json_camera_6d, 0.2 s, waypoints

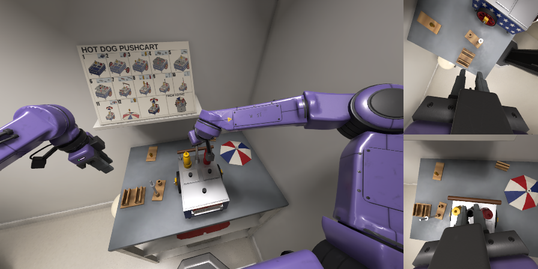R -22 36 589, -23 33 92, 89 -31 33, 16. L -330 107 469, 15 66 74, 51 59 -63, 26. Base. Head -12 43. Camera 715, 0 -73 -68
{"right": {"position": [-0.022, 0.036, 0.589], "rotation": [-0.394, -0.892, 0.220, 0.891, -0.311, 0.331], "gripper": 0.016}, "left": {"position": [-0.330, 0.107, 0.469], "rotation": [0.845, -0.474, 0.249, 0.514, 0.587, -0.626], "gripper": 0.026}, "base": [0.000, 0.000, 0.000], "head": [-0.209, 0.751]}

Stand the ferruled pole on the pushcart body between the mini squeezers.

{"right": {"position": [-0.021, 0.041, 0.594], "rotation": [-0.394, -0.892, 0.224, 0.891, -0.310, 0.331], "gripper": 0.000}, "left": {"position": [-0.330, 0.107, 0.469], "rotation": [0.845, -0.474, 0.249, 0.514, 0.587, -0.626], "gripper": 0.026}, "base": [0.000, 0.000, 0.000], "head": [-0.209, 0.751]}
